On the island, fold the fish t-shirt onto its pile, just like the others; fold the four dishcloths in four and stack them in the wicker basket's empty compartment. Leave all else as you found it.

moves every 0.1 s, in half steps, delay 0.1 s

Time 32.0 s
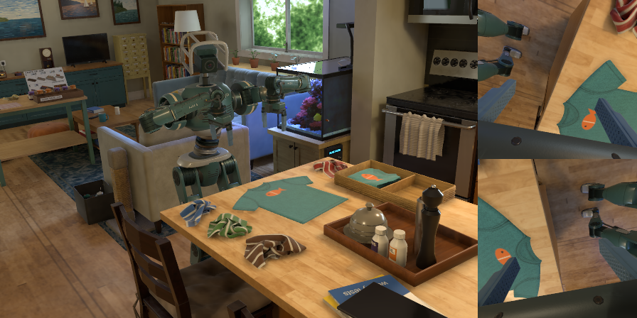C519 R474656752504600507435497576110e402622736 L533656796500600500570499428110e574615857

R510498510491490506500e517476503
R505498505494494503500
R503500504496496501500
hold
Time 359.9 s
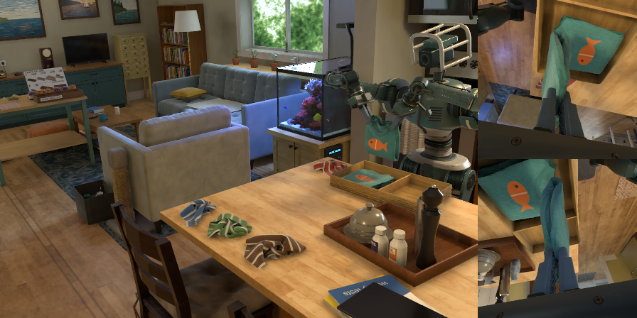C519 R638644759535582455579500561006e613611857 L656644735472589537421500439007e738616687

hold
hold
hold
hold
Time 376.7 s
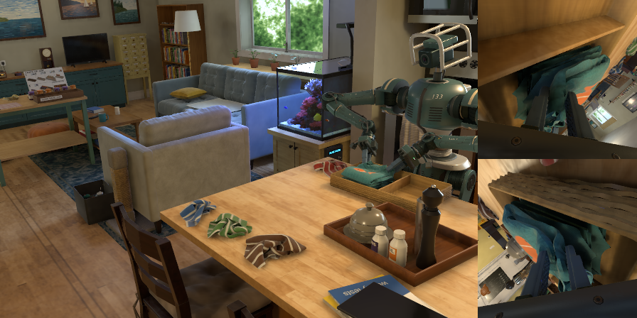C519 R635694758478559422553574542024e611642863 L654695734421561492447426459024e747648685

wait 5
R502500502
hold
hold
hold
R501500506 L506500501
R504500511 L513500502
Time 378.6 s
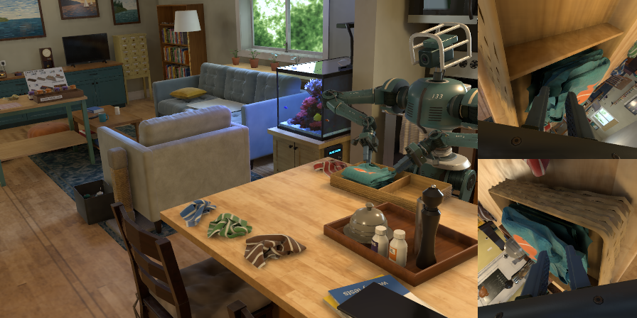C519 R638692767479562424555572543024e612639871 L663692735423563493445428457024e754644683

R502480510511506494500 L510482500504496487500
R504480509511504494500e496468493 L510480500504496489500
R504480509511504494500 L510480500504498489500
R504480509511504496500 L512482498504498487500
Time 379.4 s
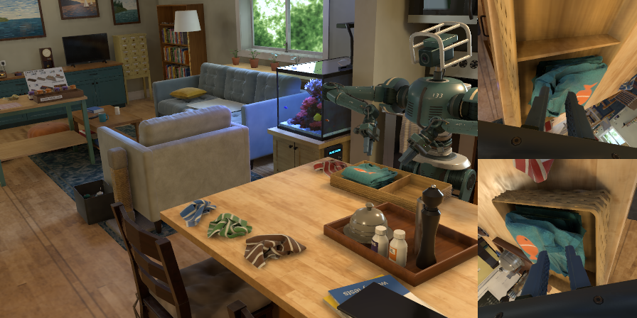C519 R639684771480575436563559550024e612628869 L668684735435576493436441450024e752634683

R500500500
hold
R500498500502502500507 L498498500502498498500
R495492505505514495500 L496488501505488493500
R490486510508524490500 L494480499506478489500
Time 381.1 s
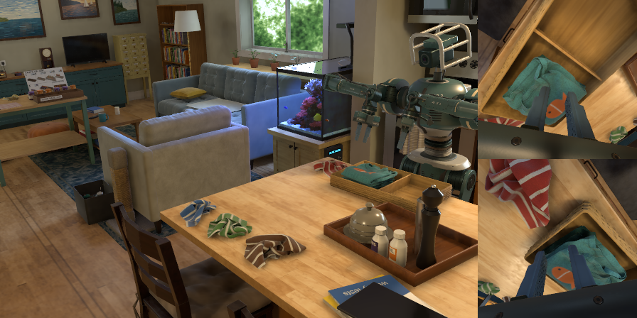C519 R631671779472593477595530503031e612615859 L663666735473594479467470410024e726619691

R474504515502526489500 L483482507511472492500
R476504515502526487500 L483482509511474492500
R476502515502526487500 L485480509511474492500
R476502515502526489500e503498514 L483480509511472492500
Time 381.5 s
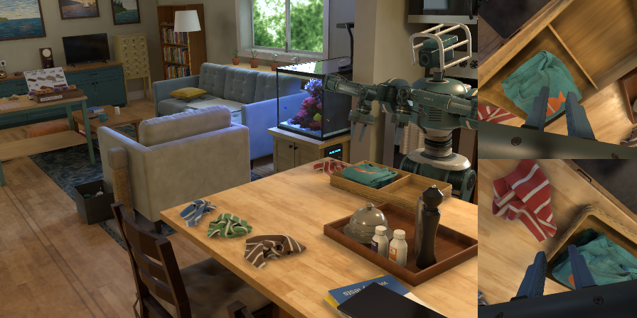C519 R626672783477596484596521484031e612617862 L660662737483597482485479403024e720617694

R478504514502526489500 L483480509511472492500
R478502514502526489500 L484480511511474492500
R477502517502526487500 L484480511511474492500
R476502515502526487500 L484482511511474492500e483486516
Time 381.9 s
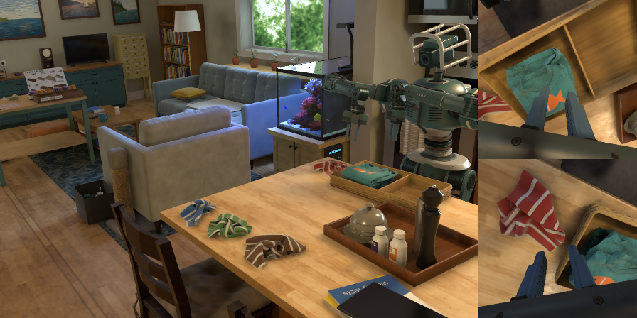C519 R621672786482598490593513465031e613618865 L656657739493599487505488401024e715615698

R478502514502528487500 L483482509511472492500
R478502514504528489500 L484480511511472494500
R476502513504526489500 L484480511511474494500
R478502512502526487500 L484480511511474492500
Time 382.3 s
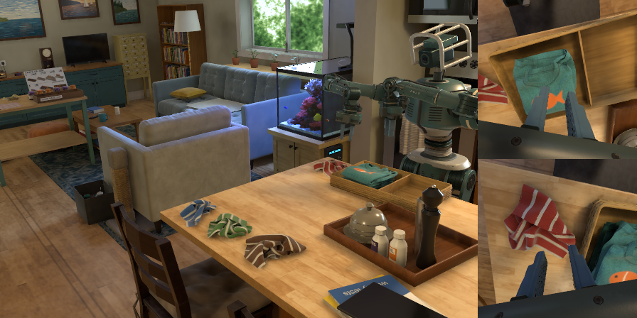C519 R615673789490599495584506446031e613619867 L653652742500600495526495403024e711613702

R478502514502526489500 L484480511511472492500e487480519
R480502514502524489500 L484482511509474492500e492472520
R489502508501514494500 L491488506505486495500e494482513
Le497494505
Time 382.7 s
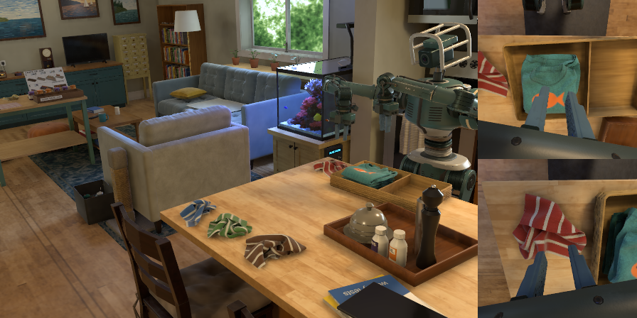C519 R611673792498600497573500431031e613620869 L649648744506600502544499410024e709608706

R500500498 L500500500
R500500498500500500500
hold
R502500498500498500504 L500502498500502502510
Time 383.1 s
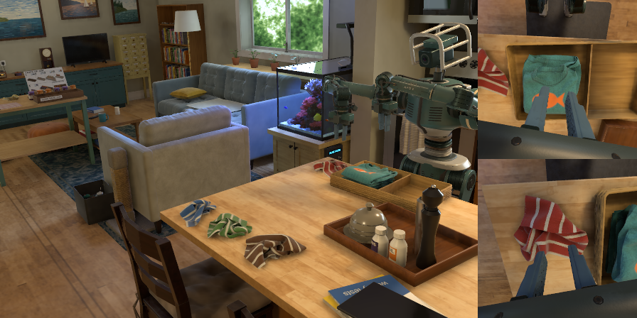C519 R611673792498600497572500431031e613620869 L649648744507600503544500410024e709608706

R508500488498488500500 L505512493501512504500
R514502479496476503500 L508524488499522506500
R517502474496472503500 L509528486500528508500
R519502474496472501500 L509528486500530508500
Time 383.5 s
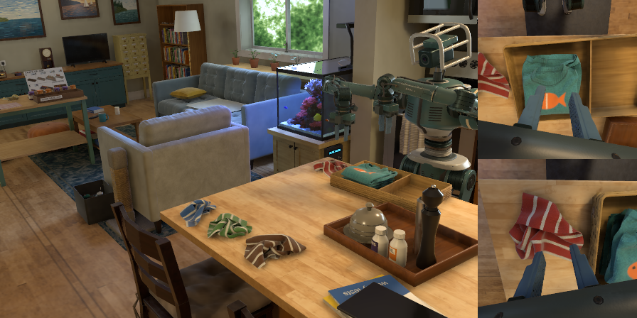C519 R613674789497600496580500440035e612620866 L650652743503600502533501406034e711611702

R519504474496470501500 L509528486500528508500
R519504474496470501500e498494480 L507528486500528508500
R517502474496472501500 L508528488500528508500
R517502474496472503500 L510528488500528508500
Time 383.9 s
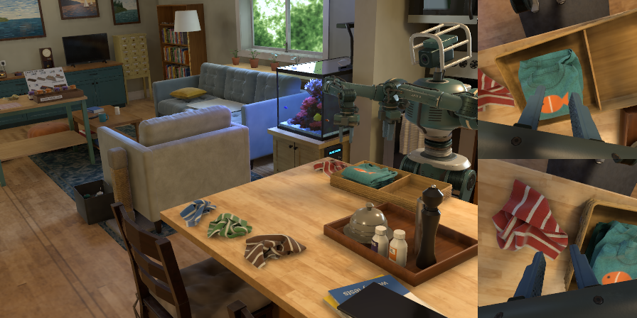C519 R617674783498600492591499460035e612619862 L652658740497600502511502401034e715616698

R519504474496470503500 L509528486498530509500
R519504474496470501500 L509528486498530509500
R517502474496472501500 L510528488500528508500e523514483
R519502474496472501500 L510528488499528506500
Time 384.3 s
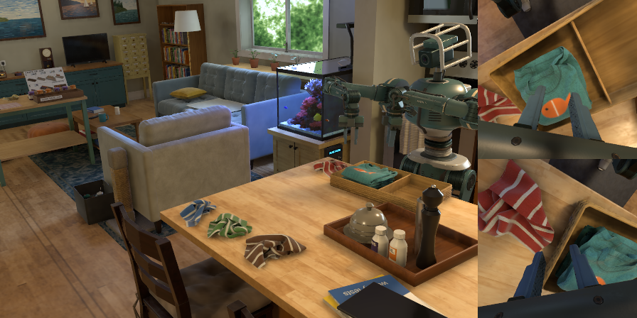C519 R621675777499599489598499481035e611620857 L654664737491600502488501401034e721621693

R519502474496472501500 L510528488499528506500
R519504472496472501500 L508528488500528508500
R519512472498470500500 L503528493501528506500
R519520472498466500500 L498530500500530502500
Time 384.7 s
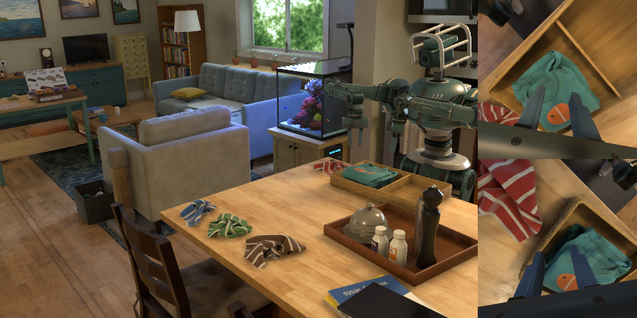C519 R625676771501599486600499503035e611621852 L656671734487599505467500406034e725625690

R517524472498466500500 L497532505500530502500
R517522472498468500500 L495532505500528502500
R519522472498468498500 L497532505500528502500
R519522472498466498500e501508473 L497532505500530502500
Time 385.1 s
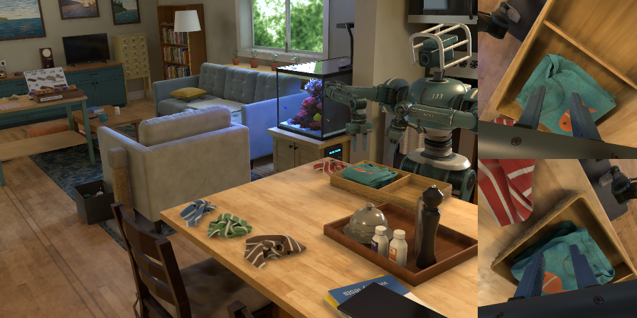C519 R630681765505599485596500529035e610625845 L656678735487599508446500416034e725630690

R519524472498466500500 L497532505500530502500
R519522472498468500500 L499532504500528502500
R519524472498468498500 L499532504500530502500
R517522474498470498500 L496530503500528500500
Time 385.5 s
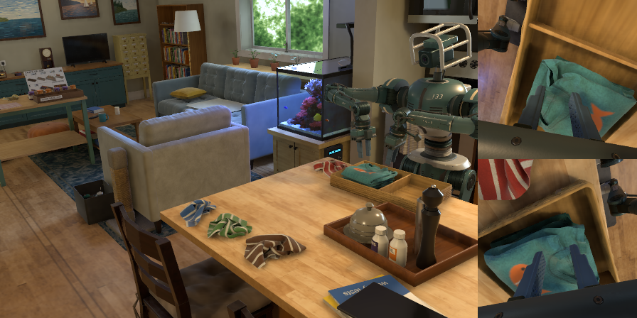C519 R634686759509599486585500552035e611627838 L655685736488599512428500430034e725635690

R509512484500482500500 L496518503500516500500
R503504495500494500500
hold
hold
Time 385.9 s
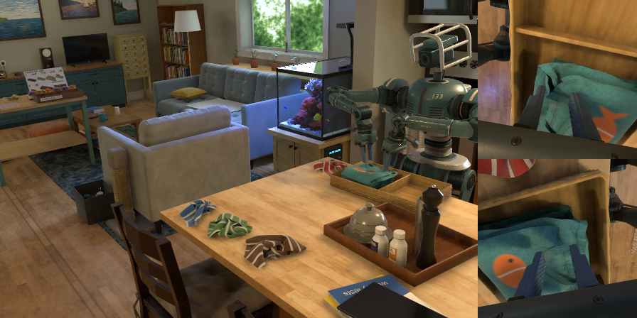C519 R636688756511598486578500562035e611629836 L655689737490599513421500438034e724636690

R500508500 L500506500
R502516500 L500512500e500500500
R502520500 L498516502
R502520500 L498516502
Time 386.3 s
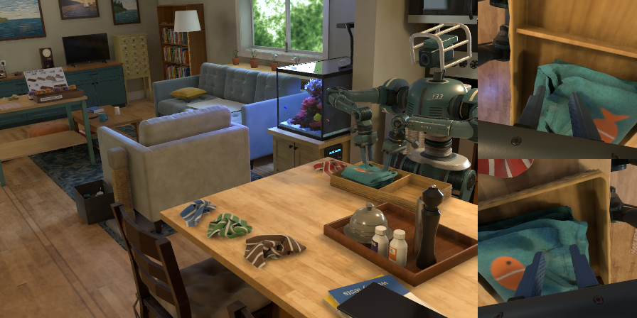C519 R636691756511598486578500562035e611630836 L655690737489599513422500438034e724637690

R502520500 L498516502
R502520500 L498514502
R502520500 L499516504
R502518500 L499516504
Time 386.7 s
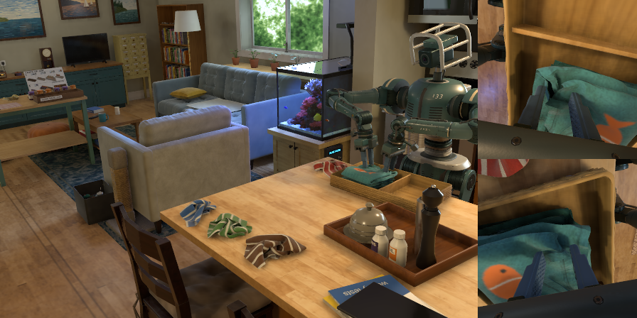C519 R636695756511598486578500562035e611632835 L654694737489599513422500438034e723638691

R500512500
R500504500500500500497 L500502500
R500500500500500500490
hold
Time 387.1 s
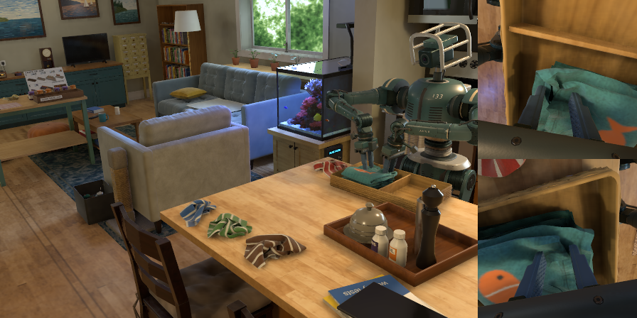C519 R636697756511598486579500562028e611633835 L654695738489599513422500438034e723639691

R500500500500500500509
hold
hold
hold
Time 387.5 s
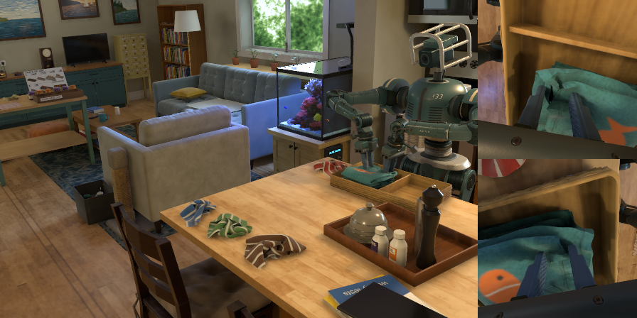C519 R637697756511598486578500562034e611633835 L654695738489599513422500438034e723639691

R500502500
R500502502500500500494 L500500500500500500494
R502500502 L502500502
R502500502 L505500503
R505500503500500500494 L505500503500500500494
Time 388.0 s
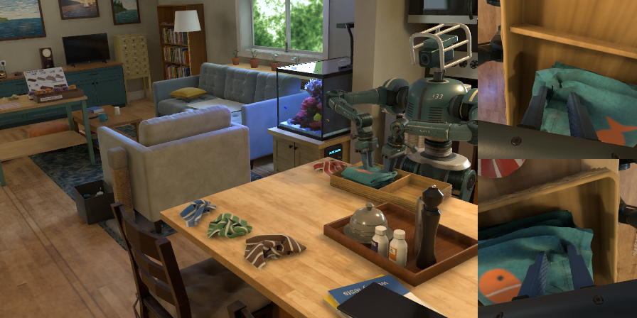C519 R637697756511598486579500562028e611633835 L655695738489599513422500438028e723639691

R505502503 L505502503
R505502503500500500494 L505502503502500500494
R505502503 L505500503
R505500503500500500494 L505500503500500500494
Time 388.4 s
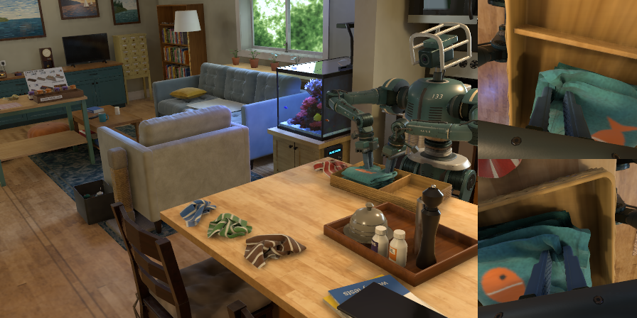C519 R638697757511598486579500562016e611633836 L656696738489598514422500438016e724639690

R505500503
R502500502500500500497e500494500 L500500502500500500497
Re500494500 L500500500
R500502500502500500497 L500500500500500500497
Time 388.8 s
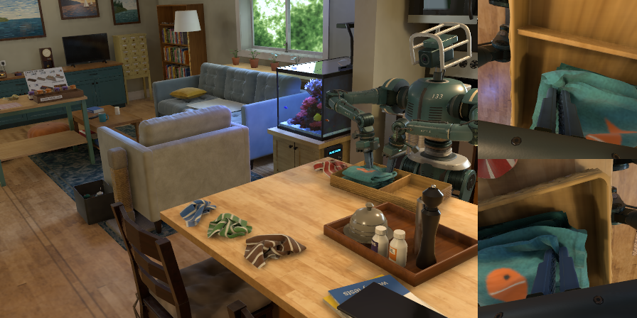C519 R638697757510598486579501562006e611632836 L656695739489598514422500438004e724639690

hold
R500500500
hold
R502494502 L500496500
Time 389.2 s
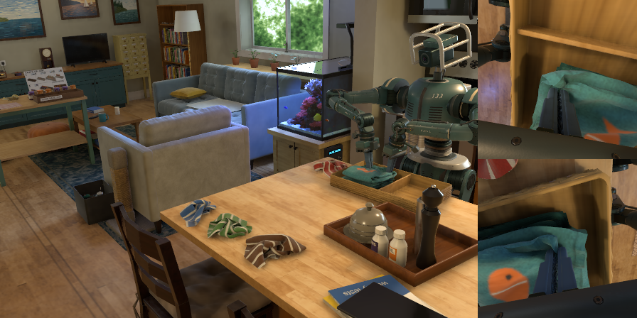C519 R638697757511599487579500562004e611632836 L656695739489598514422500438003e724639690

R502490502500500500504 L502492502500500500504
R502488502 L502490502
R502488502 L502490502
R500488502 L502492502
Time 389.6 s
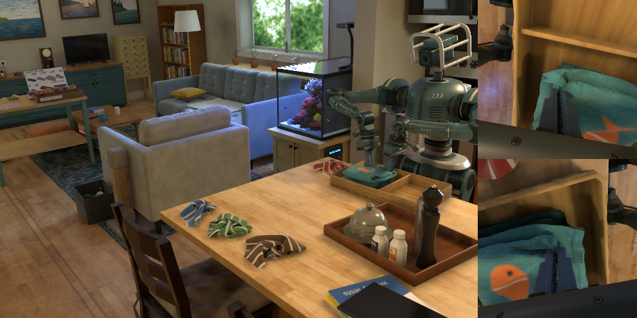C519 R639695758511599487579500562004e611631836 L657693739489598514422500438003e724638690

R500490500 L502492500
R502494500 L500496500
hold
hold
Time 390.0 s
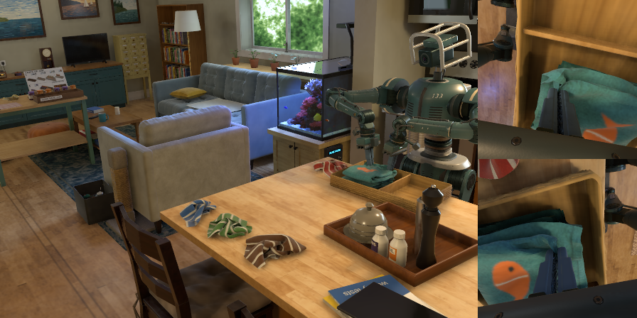C519 R639693758511599487579500562004e611630836 L657693739489598514422500438003e724638690

R503500504493500507500 L502500502495500507500
R505500505488500513500 L505500503489500514500
R505500507487500515500 L507500505487500517500
R505502507487500517500 L505500505487500517500
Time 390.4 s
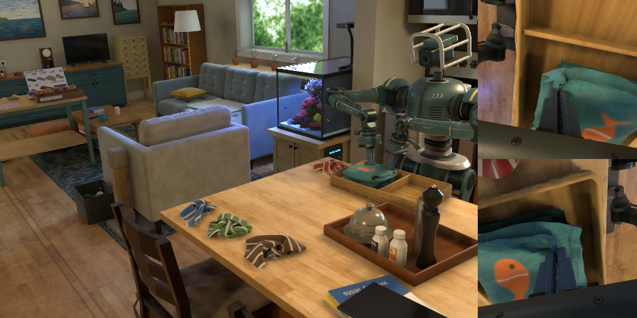C519 R640693759503598480578510562004e610630839 L658693740481598507422489438003e726637689

R505502507487500517500 L505500503489500516500
R507500507489500516500 L505500503489500514500
R507498507489500516500e499490506 L505500503487500515500e502490498
R505500505487500517500e501490504 L505500503487500517500
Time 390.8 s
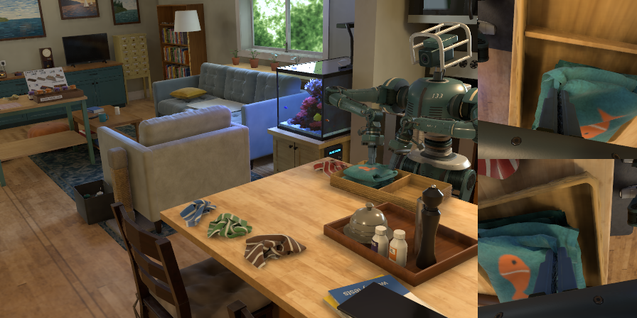C519 R642693760490595471576526560004e610628841 L659693740469595498424474440003e727636689

R503502504485500517500 L504500501487500517500
R501504504485500517500 L504504501485500517500
R500506502485500519500 L502504502485500519500
R500506502485502519500 L502504502485500519500
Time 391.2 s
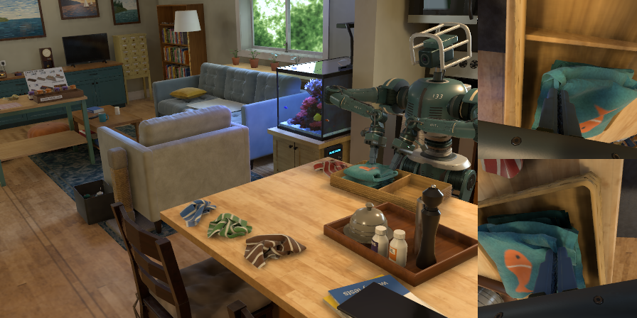C519 R642694761478589460571543556004e610629842 L659693741457589488429457444003e728637688

R502506502485502519500 L502504500485500519500
R502506502487500517500 L502504502487500519500
R500502500492500510500 L502502502492500512500
R500500500497500505500
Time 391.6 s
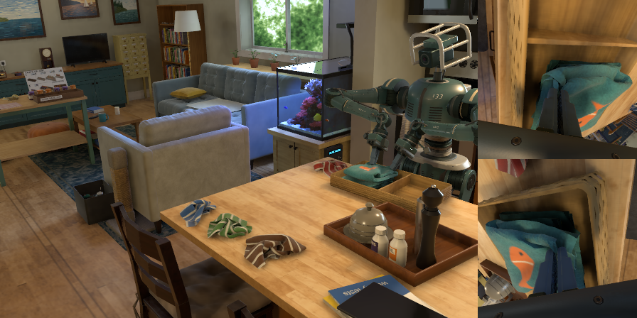C519 R642695761468582452566555551004e610631840 L660694741446582480435444449003e728639689

hold
hold
hold
R500500500500500500516 L500498500500500500517
hold
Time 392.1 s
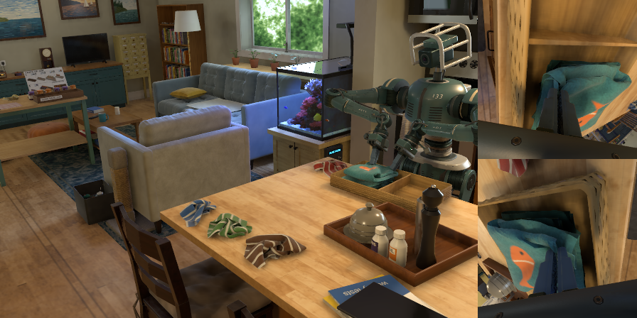C519 R642695761467582452565556551004e610632840 L660694741446582480435444449004e728639689

L500500500
hold
hold
hold
hold
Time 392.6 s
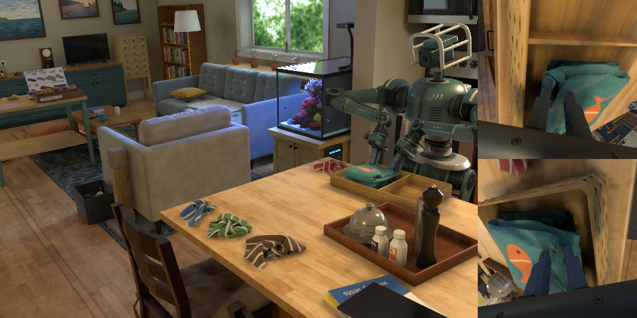C519 R642695761467581452565556551020e610632840 L660694741446582480435444449020e728639689

hold
R505496505500500500510 L505496503500500500504
R510492510 L511494506
R513492512 L513492506
R513490512 L513490506
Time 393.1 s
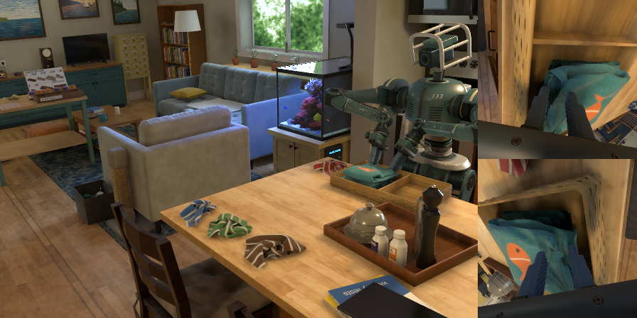C519 R644694763467581452565556551030e610631840 L662693742446582480435444449024e728639689

R509482513503500495500 L511484506503500495500
R506472511508500490500 L511476504506500491500
R506468509510500488500 L509470502508500488500
R504470509508502488500 L508470500508498488500
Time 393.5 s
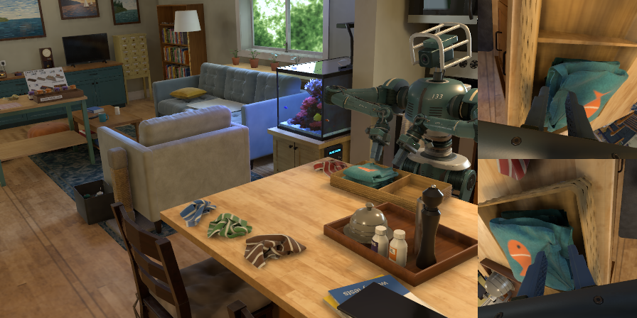C519 R646688765472585456568550554030e610627843 L664688743451585483432450447024e729635688

R492474512506510489500 L503472495510490488500
R483478516506520489500e501480516 L496474493510482490500
R479478516508524488500e501478516 L495474493508478490500
R481480516507524486500 L494472491508478488500e489476504
